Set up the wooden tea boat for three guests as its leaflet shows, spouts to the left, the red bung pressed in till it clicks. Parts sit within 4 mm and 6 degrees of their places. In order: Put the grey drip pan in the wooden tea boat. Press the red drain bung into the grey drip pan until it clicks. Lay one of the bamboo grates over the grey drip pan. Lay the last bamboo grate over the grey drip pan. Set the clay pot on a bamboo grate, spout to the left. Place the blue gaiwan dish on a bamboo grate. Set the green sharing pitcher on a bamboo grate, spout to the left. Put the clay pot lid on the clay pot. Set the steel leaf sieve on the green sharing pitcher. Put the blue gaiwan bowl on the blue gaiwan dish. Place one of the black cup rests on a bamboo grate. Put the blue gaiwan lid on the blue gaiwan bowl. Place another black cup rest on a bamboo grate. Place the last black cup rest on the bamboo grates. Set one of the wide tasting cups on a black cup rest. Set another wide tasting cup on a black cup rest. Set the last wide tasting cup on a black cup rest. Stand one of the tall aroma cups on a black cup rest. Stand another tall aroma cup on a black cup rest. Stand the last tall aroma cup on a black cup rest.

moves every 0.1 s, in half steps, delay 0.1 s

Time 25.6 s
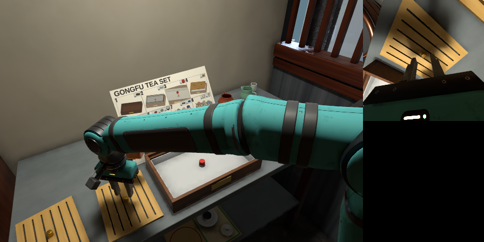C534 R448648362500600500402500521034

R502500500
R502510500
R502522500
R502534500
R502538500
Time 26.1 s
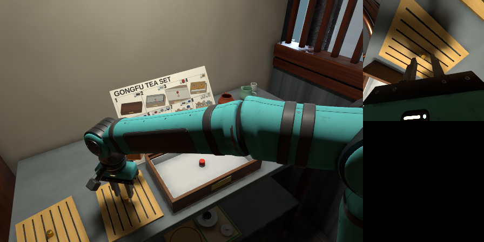C534 R448650362500600500402500521034

R502532500
R502522500
R502510500
hold
hold
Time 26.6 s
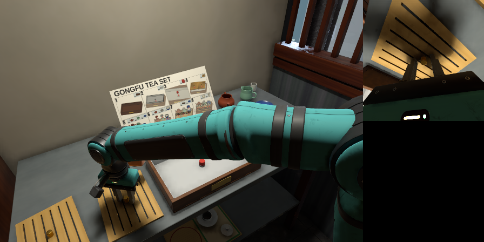C534 R448657363500600500402500521034

R502498500500500500466
hold
hold
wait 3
R502488498
R502472498
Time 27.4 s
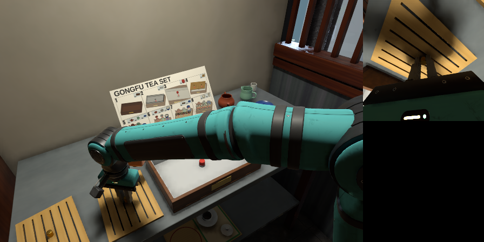C534 R448657363500600500402500521015

R502440498
R506412501
R519396508
R538400518
R572428537498500500500
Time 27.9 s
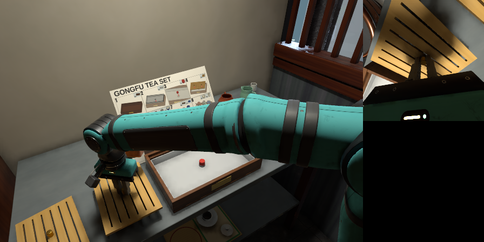C534 R449644363500600500402500521015

R604458554
R630480569498500500500
R640492574498500500500
R644496578498500500500
R646498578498500500500
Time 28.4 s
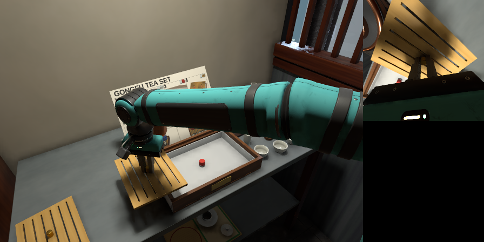C534 R471635375499600498402500521015

R646498578498500500500
R646498578498500500500
R646498578
R646496578498500498500
R642498574
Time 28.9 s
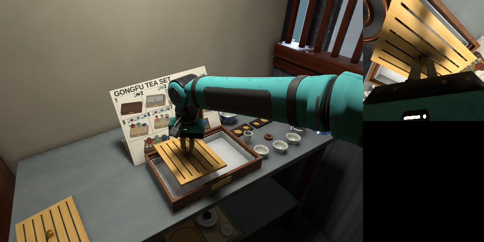C534 R503635393498600495402499521015

R630498569498500498500
R602506554
R570512537
R536518519
R515518507
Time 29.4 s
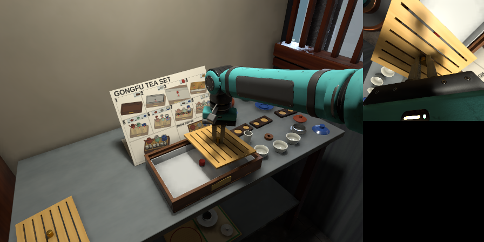C534 R529636406498600493402499521015

R504512502
hold
hold
hold
R500500498
R500504496500500502500
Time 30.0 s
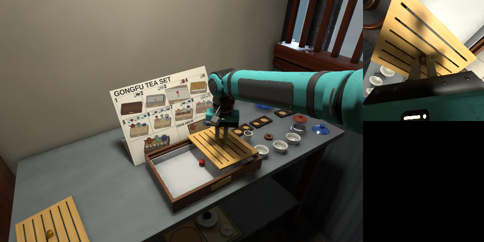C534 R531639408499600494402500521015

R500508496
R502510498
R502508500
R502508502
R502506504
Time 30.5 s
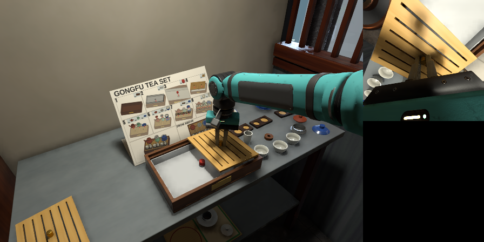C534 R531641407498600494402499521015

R503504506
R503504506502500500500
R500506502506500497500
R500508498508500497500
R500510498508500497500
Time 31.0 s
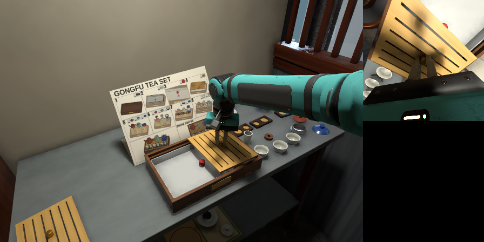C534 R531643408499600496402500521015

R502510498508500499500
R502508498
R502506498
R502504498
R502504498
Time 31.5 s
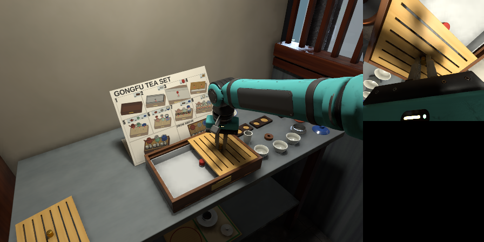C534 R531646408500600500402500521015

R502500498500500500500
hold
hold
R502496498
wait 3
R500498500500500500512
hold
hold
R502498498
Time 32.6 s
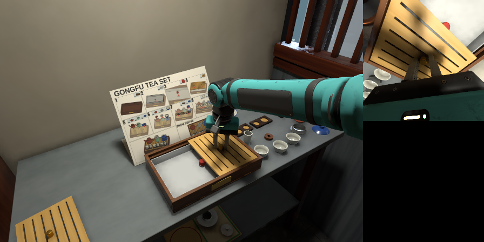C534 R531646408500600500402500521027

R502496498
R502488498
R500476496
R489456491
R472444483
R438454464
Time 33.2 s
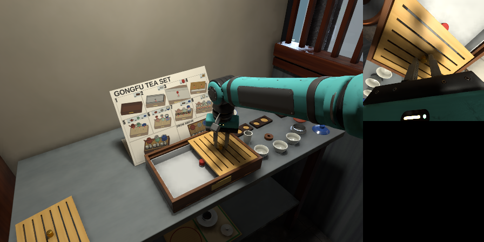C534 R531643408500600500402500521027

R404474447
R377492432
R364496423500500500503
R359498418
R357498418500500502504
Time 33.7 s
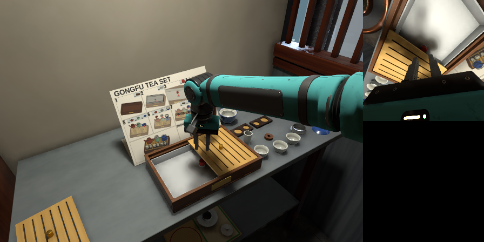C534 R510637397500600500402500521028

R355498418
R355498420
R355498418
R357498418
R357498418
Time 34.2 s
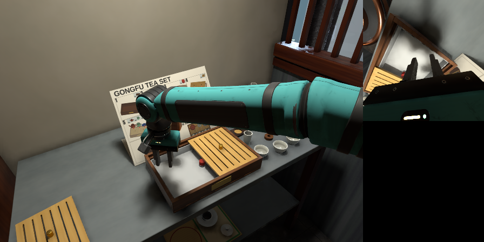C534 R477637379500600501402500521032

R357498420
R357498420
R357498420
R357498420
R357498420
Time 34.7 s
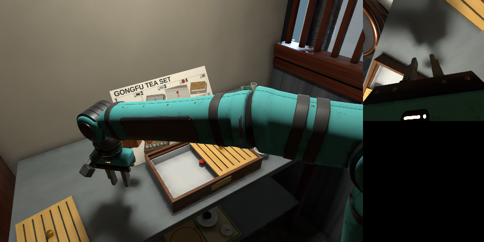C534 R445636361500600501402500521032

R355500420
R357502420
R362514421
R374530428
R402550443
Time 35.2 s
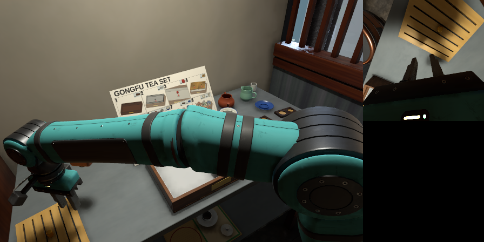C534 R413637343500600501402500521032

R434558462
R466548481
R487530493
R498514498
hold
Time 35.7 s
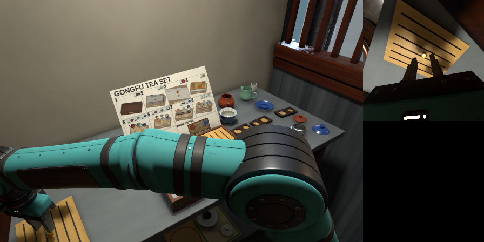C534 R398648336500600500402500521032

hold
hold
R502508502
R502522504
R502532504
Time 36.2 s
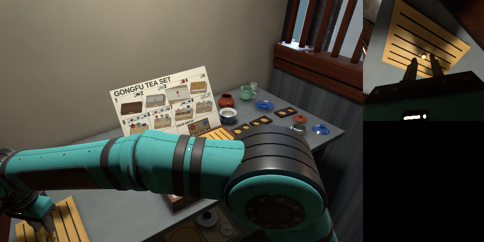C534 R398650336500600500402500521032

R502534502
R502526500
R502520500
hold
R502502500
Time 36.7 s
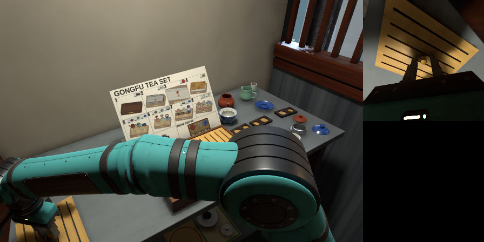C534 R398656336500600500402500521032

R502498500
R502498500500500500468
hold
hold
hold
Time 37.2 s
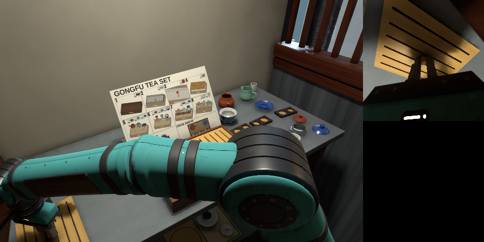C534 R398657336500600500402500521015

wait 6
R504486500
R504474500
R510444503
R521420510
R551402525500502500500
R581402542500504500500
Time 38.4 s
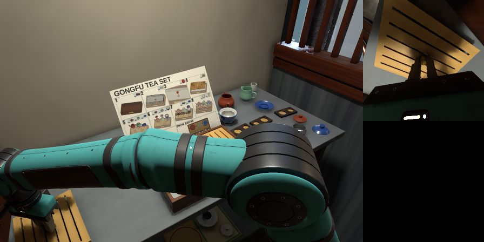C534 R400648337500600500402500521015

R608422558500506498500
R625446566
R634474571500506496500
R638488573500506496500
R638496573500506496500
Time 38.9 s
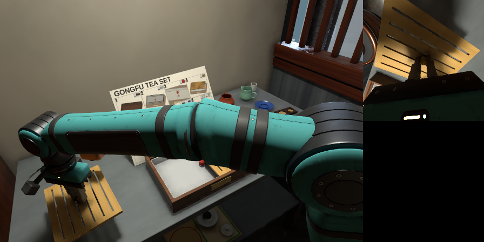C534 R425635351501600499403501525015

R638498573500506496500
R638498573502506496500
R638498575502506496500
R638498575502506496500
R638498575500506496500
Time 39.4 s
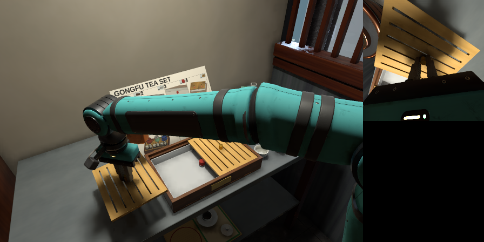C534 R455635367503600499404503529015

R638498573500506496500
R636496573500506496500
R629496567502506496500
R617498563
R587508546502504498500
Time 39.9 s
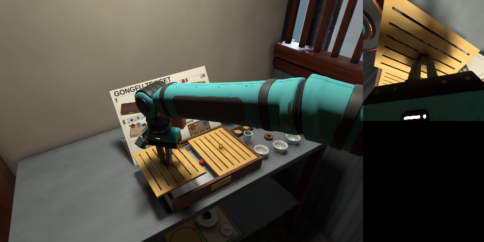C534 R485635383505600498406505534015

R557514530
R528520515
R513518505
R504510502
hold
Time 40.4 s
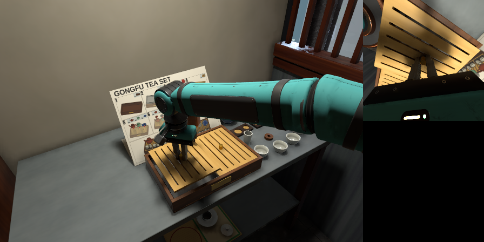C534 R495638389505600498406506535015

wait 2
R502500498
R502504498
R502508496
R502510496
R502510498
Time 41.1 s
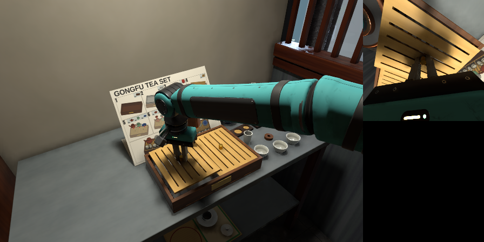C534 R495640389505600499407506535015

R498508500
R496506502
R494504501
R494504501
R498504500500500504500
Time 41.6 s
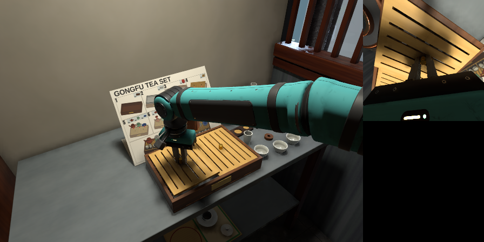C534 R494642389506600499407506535015

R500506500501500506500
R502494500500500500500
hold
hold
hold
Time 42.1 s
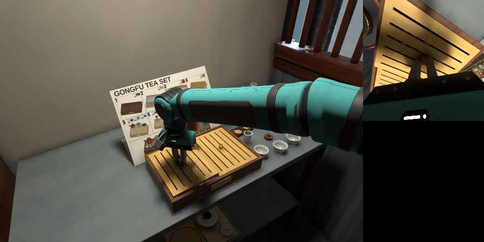C534 R493643389505600498406506535015

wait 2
R502492500
R502488500
R502482500
R502480498
R502482498
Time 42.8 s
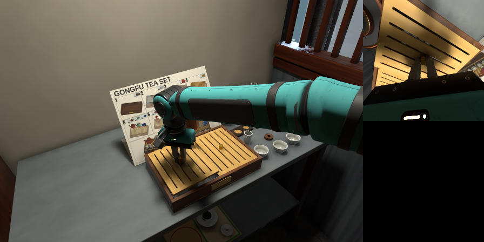C534 R493641389505600498406506535015

R502484498
hold
hold
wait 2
R506500497
R510502497
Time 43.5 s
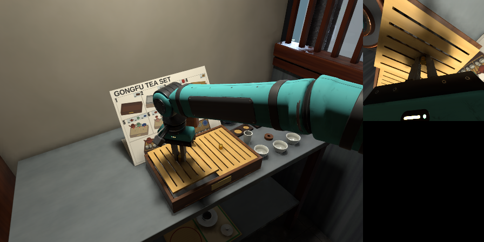C534 R493639389505600498406506535015

R510506497
R506508497
R502508498
R498506500
R496504500
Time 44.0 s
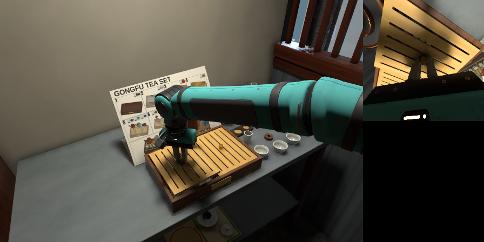C534 R494641388505600498406506535015

R494504503
R496506500502500502500
R500506500503500506500
R502508500503500508500
R502508500503500510500
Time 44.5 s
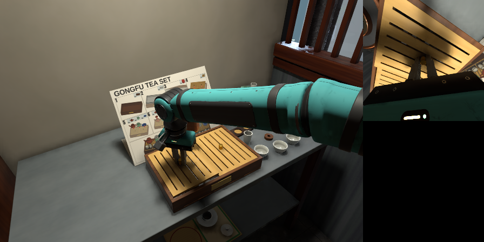C534 R493643389504600499406504535015

R502510500503500508500
R502508498
R504506500
R504504500
R504502500
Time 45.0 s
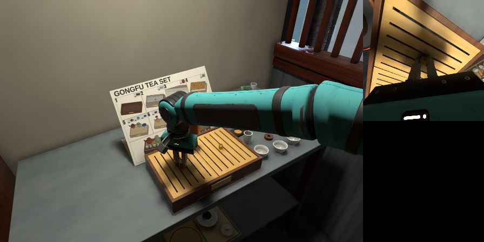C534 R494646389500600500406500535015

hold
hold
R502500498500500500512
hold
hold
hold
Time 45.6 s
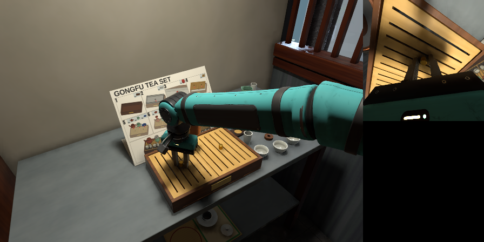C534 R494646389500600500406500535027

R502494500
R502482500
R504464502
R511442507
R526438521
R548454541
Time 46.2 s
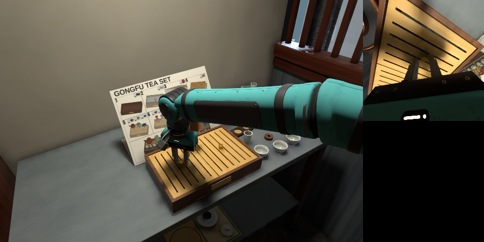C534 R494643389500600500406500535027

R568474562502500500506
R588490576
R597496583500502500528
R603498584
R603498586500502500529
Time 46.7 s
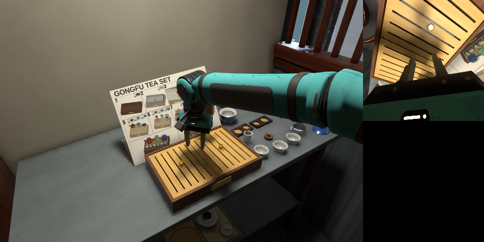C534 R509635402499600501406499535054

R603498586
R601498588502502498523
R597498591
R596498593
R592498597
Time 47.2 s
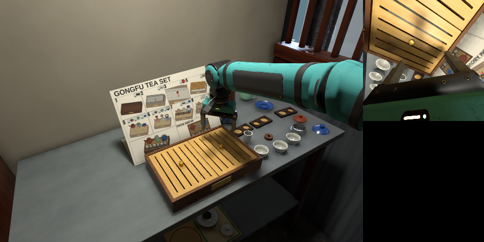C534 R532635422499600500407499537102

R588500600
R581498604502502500500
R575498609
R568498614
R558500619
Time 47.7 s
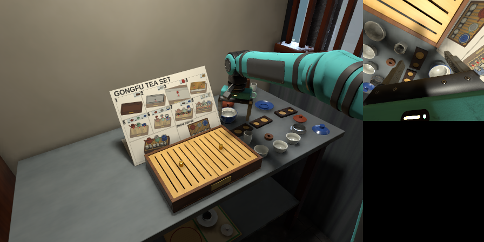C534 R551635445499600500407499537102

R544500622
R533498625500502498500
R517498629
R503498630
R487498630
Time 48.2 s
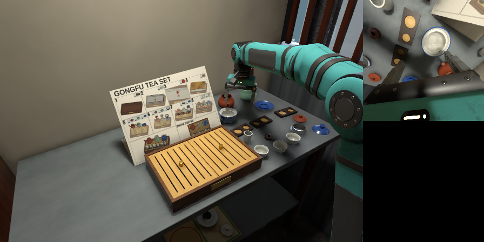C534 R561635473499600500408500538102

R476498623
R465498612502502500500
R463500592
R468508563
R479514536
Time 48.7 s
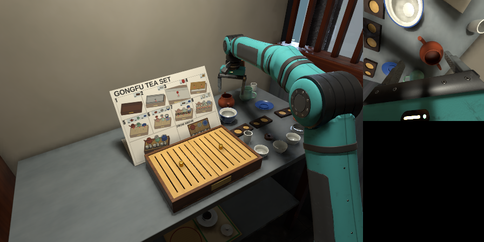C534 R556635500500600500408500539102

R489518515
R496514504
R500508498
hold
hold
